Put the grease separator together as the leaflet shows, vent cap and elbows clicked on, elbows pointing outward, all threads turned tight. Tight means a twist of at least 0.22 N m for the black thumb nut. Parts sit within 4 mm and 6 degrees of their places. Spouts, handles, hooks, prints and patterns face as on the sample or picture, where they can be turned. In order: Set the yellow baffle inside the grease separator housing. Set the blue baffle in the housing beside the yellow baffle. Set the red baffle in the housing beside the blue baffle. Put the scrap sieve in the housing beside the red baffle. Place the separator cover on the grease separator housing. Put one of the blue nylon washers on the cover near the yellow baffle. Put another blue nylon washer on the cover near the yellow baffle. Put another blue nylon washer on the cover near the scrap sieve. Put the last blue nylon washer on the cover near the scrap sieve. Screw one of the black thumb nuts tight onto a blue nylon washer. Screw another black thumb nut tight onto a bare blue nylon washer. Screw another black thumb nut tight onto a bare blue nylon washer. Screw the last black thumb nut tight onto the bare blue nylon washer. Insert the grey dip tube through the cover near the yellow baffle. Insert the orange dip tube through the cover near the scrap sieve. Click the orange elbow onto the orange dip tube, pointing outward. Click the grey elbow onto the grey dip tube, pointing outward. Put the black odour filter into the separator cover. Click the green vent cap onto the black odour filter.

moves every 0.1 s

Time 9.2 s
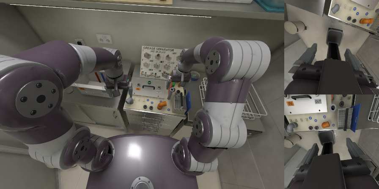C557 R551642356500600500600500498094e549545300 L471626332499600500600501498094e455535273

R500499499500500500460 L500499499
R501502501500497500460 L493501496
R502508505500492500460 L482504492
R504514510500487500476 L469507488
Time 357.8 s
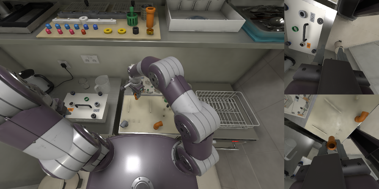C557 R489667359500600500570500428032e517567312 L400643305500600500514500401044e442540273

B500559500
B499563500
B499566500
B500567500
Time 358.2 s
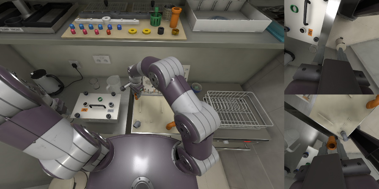C557 R489667359500600500570500428032e521567312 L401643305500600500514500401044e446540273

B500567501
B500568501
B500567500
B500566500
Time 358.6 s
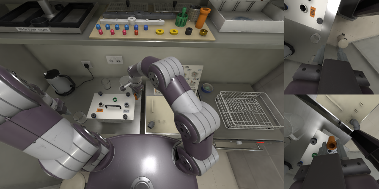C557 R490667359500600500570500428032e521567312 L401643305500600500514500401044e446540273

B500564500
B500560500
B500556500
B500552500
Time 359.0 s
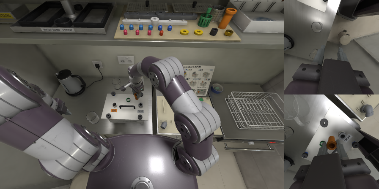C557 R490667359500600500570500428032e522567312 L401644305500600500514500401044e447540273

B500547500
B500541500
B499534500
B499527500
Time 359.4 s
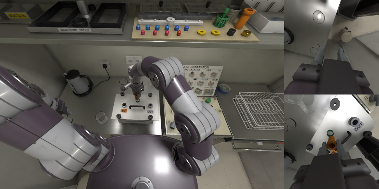C557 R490667359500600500570499428032e521567312 L402644304500600500514500401044e446540273

B500519500
B500512500
hold
hold
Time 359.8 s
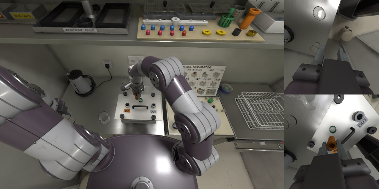C557 R490667359500600500570500428032e519567312 L402643305500600500514500401044e444540273

hold
hold
hold
hold
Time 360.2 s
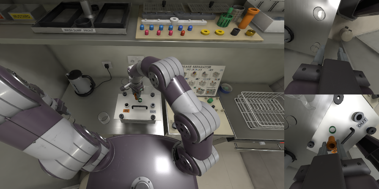C557 R489667359500600500570500428032e518567312 L401643305500600500514500401044e442540273

R489500493
R478502486
R467503480
R461503477
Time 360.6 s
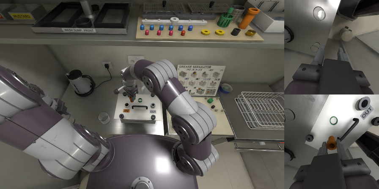C557 R479668353501600500570499428032e513568310 L401643305500600500514500401044e442540273

R464503479
R472502484
R486501491
hold
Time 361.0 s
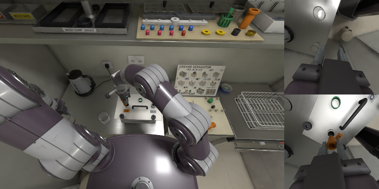C556 R469669348500600500570500428032e507570308 L401643305500600500514500401044e443540273

R502499499
R502499499
hold
hold
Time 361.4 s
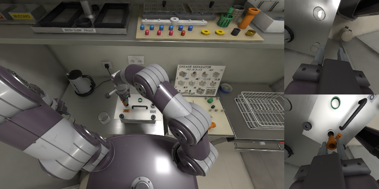C556 R469669348500600500570500428032e506570307 L401643305500600500514500401044e443540273

hold
hold
hold
hold
hold
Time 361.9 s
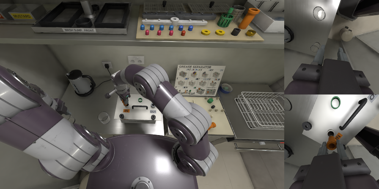C556 R469669348500600500570500428032e507570307 L401643305500600500514500401044e443540273

R505504503
R508509507
R508511506
R504510502
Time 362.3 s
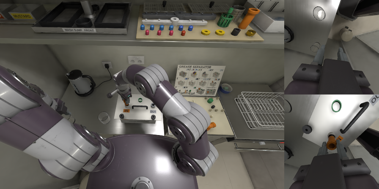C556 R471672350500600499570500428032e507572310 L401643305500600500514500401044e443540273

R502508499
R501506498
R501503499
hold
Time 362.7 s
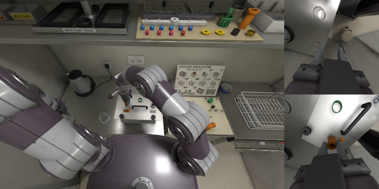C556 R471674351500600500570500428032e506573310 L401643305500600500514500401044e443540274

hold
R501503499500500500500
hold
hold
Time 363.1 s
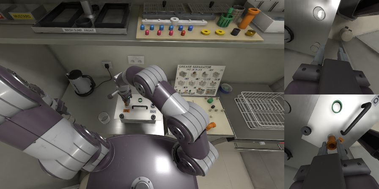C556 R471674351501600500570500428032e506573310 L401643305500600500514500401044e443540273

hold
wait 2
R501500499
R501497499
R500496499
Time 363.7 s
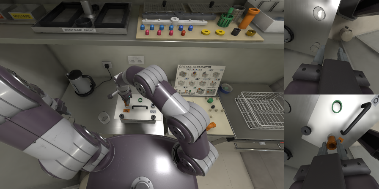C556 R471674350501600500570500428032e507573310 L401643305500600500514500401044e443540273

hold
R501499498
R501501498
R501503499
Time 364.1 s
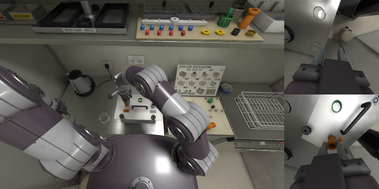C556 R471674350500600500570500428032e506573310 L401643305500600500514500401044e443540273

R501504499
hold
hold
hold
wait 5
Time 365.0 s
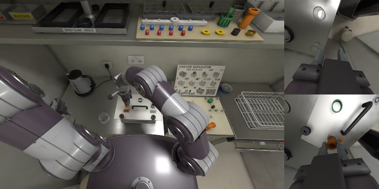C556 R471675350500600500570500428032e506573310 L401643305500600500514500401044e443540273

R502505499
R502511499
R501512499
R501508499
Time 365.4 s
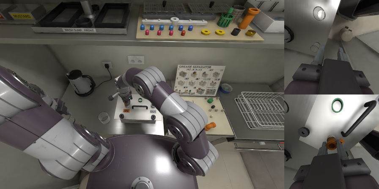C556 R471679350500600500570500428032e506576311 L401643305500600500514500401044e443540273

R501504499
hold
hold
hold
R501504498
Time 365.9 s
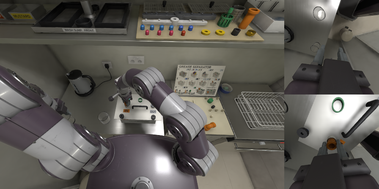C557 R471680350500600500570500428032e505576311 L401643305500600500514500401044e443540273

R501508498
R501510499
R501509499
R502506499
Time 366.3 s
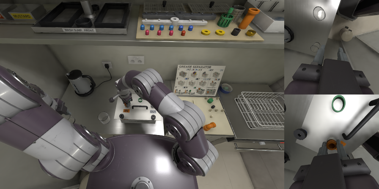C557 R471684350501600500570500428032e504579312 L401643305500600500514500401044e443540273

hold
hold
hold
R501501499500500500511
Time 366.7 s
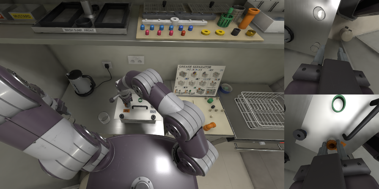C556 R471684350500600500570500428032e504579312 L401643305500600500514500401044e443540273

hold
hold
R501499499
hold
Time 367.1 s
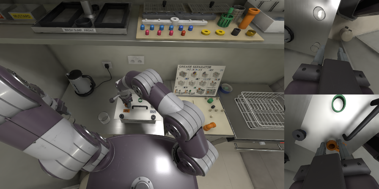C557 R471685350500600500570500428043e504579312 L401643304500600500514500401044e443540273

hold
hold
R501486499500500500517
R503472499
R512460497500501500500
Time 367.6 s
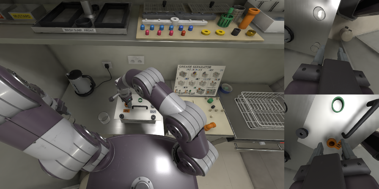C557 R471679350500600500570500428060e506576311 L401643304500600500514500401044e443540273

R524457495500502500500
R539464493500503500500
R550476491500504500500
R555488490500504500500
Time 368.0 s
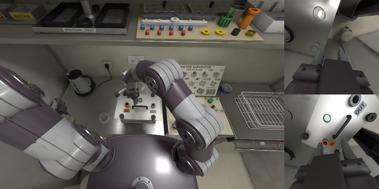C556 R485665348499600501567501426060e517562305 L401643305500600500514500401044e443540273

R557496490499504499500
R558502490499505499500
R558506490500505499500
R557509489500504499500
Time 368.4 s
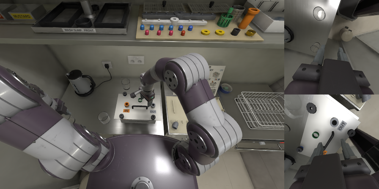C556 R506665344499600500562501422060e529556302 L401643305500600500514500401044e442540273

R557511488500504499500
R557513489500505499500
R557514489500505499500
R557514489500504499500
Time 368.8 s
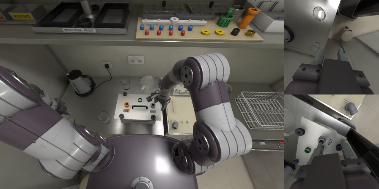C556 R531670340499600500557501418060e540555303 L401643305500600500514500401044e442540273

R557514490500504499500
R556514490500505499500
R556514489500505499500
R556513489500505499500
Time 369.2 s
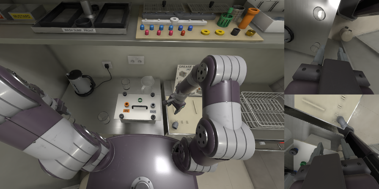C556 R554676336499600500551501414060e552557304 L401643305500600500514500401044e442540273

R556513490500504498500
R557514490500504498500
R557514490500504499500
R556514490500505499500
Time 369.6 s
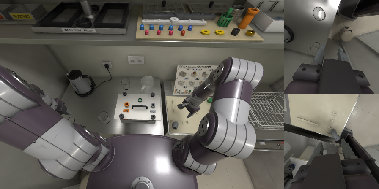C556 R577682333499600500546501411060e566562305 L401643305500600500514500401044e442540273

R556514489500505499500
R556514489500505499500
R556514489500504498500
R556514490500504498500
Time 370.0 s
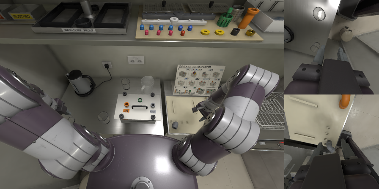C556 R600688329499600501540501408060e581568304 L401643305500600500514500401044e442540273

R556515490500504499500
R555517490500505499500
R553521490500505499500
R545529491
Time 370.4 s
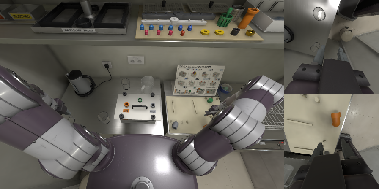C556 R623695325499600501534501406060e596578302 L400643305500600500514500401044e442540273

R535536493500502498500
R520537496500502498500
R507531498
R501518499
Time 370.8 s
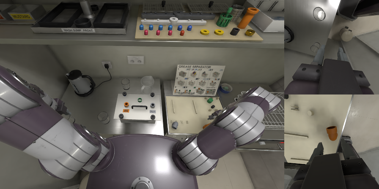C556 R632710323499600500531501405060e603592302 L400643305500600500514500401044e441540273

hold
R499500499
hold
hold
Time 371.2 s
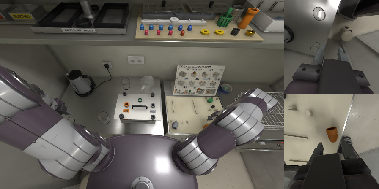C556 R632711323500600501531500405060e604594303 L400643305500600500514500401044e442540273

hold
hold
R498499500
hold
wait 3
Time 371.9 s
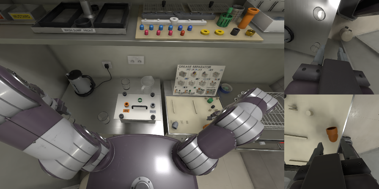C556 R632711323500600501531500405060e604594303 L400643305500600500514500401044e442540273

hold
hold
R500512496499501500500
R500525493
R500532494
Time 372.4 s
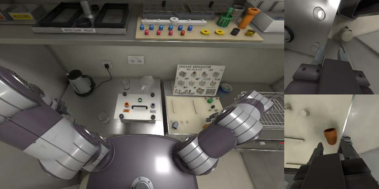C556 R632716322500600500531500405060e605598303 L401643305500600500514500401044e442540273

R500532497
R499528499
R499521500
R499511500
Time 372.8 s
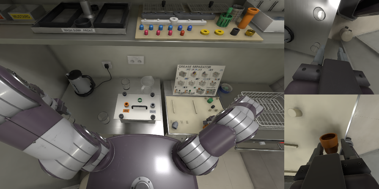C556 R632729322500600499531499405060e607609304 L400643305500600500514500401044e442540273

R499503499
hold
hold
hold
R500499500500500500460
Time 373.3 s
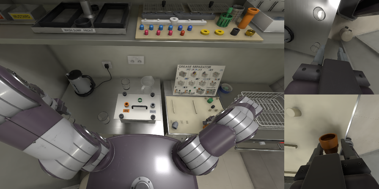C556 R632730322500600500531500405060e607610304 L400643305500600500514500401044e442540273

R500499500500500500460
R499499500500500500460
R499499499500500500490
R499499499500500500490
R499499499500500500490
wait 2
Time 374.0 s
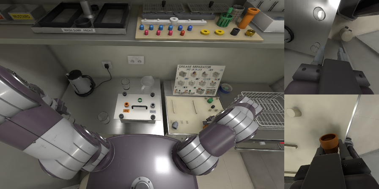C556 R632730322500600500531500405044e607610304 L400643305500600500514500401044e442540273

hold
hold
R498485500
R495470500500498500500
R486459502500493500500
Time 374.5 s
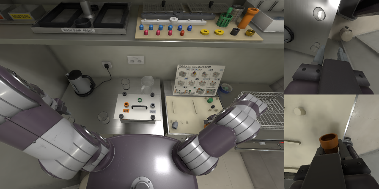C557 R631724322500600500532500405044e605605304 L400643305500600500514500401044e441540273

R474456504500487501500
R465460506500483500500
R460469506500481500500
R459477506500480501500
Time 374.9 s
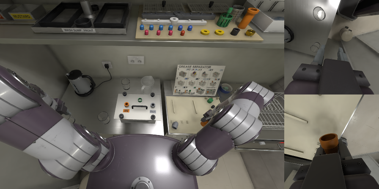C556 R617707324501600500555499416044e597588306 L401643305500600500514500401044e442540273

R460481507500480501500
R460483507500480501500
R460483506500480501500
R459483506500480501500
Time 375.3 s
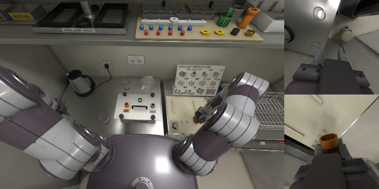C556 R600700327501600500576500435044e586579308 L400643305500600500514500401044e442540273

R459483506500480501500
R460484506500480501500
R460484506500480500500
R460484506500480500500
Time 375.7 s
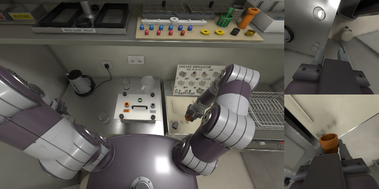C556 R584694330501600500591499459044e574572310 L401643305500600500514500401044e442540273

R460483507500480501500
R460483507500479501500
R460483506500480501500
R460484506500480501500
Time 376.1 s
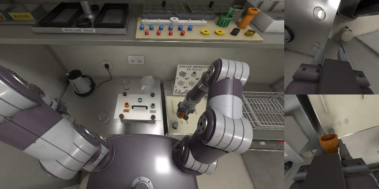C556 R567687333501600500599499487044e562566310 L401643305500600500514500401044e442540273

R460483507500480501500
R460483507500480501500
R460484506500480501500
R460484507500480501500
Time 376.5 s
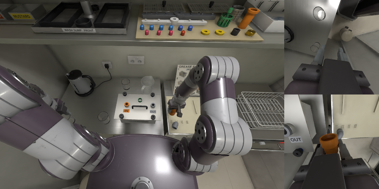C556 R553682335501600500599499512044e551561308 L401643305500600500514500401044e442540273

R460483507500480501500
R460483507500480501500
R460483507500480501500
R460483507500480501500
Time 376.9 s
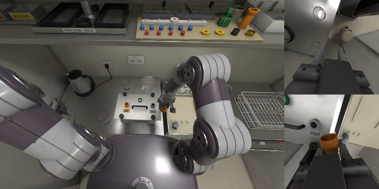C556 R534674339501600500590499543044e541557305 L401643305500600500514500401044e442540273

R460483507500480501500
R460484507500480501500
R460484507500480501500
R460484507500480501500
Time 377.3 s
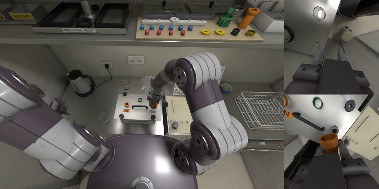C556 R518667341501600500575499566044e533555302 L401643305500600500514500401044e443540273

R460483506500480501500
R460483506500479501500
R461483507500480501500
R460483507500480501500
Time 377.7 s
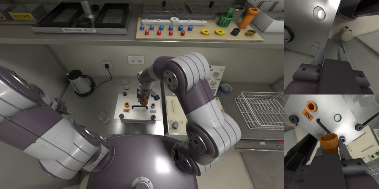C556 R501661344501600500553499585044e526555301 L401643305500600500514500401044e443540273

R460484507500480500500
R461484507500480500500
R461484507500480501500
R461486506500480501500
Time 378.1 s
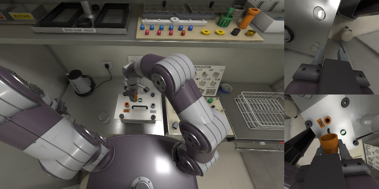C556 R484654347501600500526500597044e519557302 L401643305500600500514500401044e443540273

R462490505500481501500
R467500505500483501500
R474511504501486501500
R486522502501492501500
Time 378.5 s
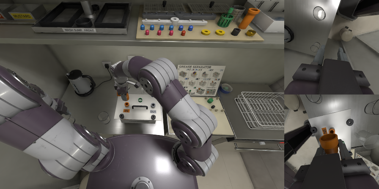C556 R471656349501600500503500600044e511562305 L401643305500600500514500401044e443540273

R495525501
R501517500
R502506499
hold
